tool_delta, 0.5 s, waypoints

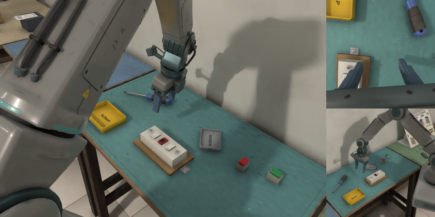R 13 488 668, -15 98 14, 61 -2 79, 69. Base. Camera 589, 1 61 79, 100 -2 0

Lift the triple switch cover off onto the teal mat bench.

R439407491498477520500 B500500500
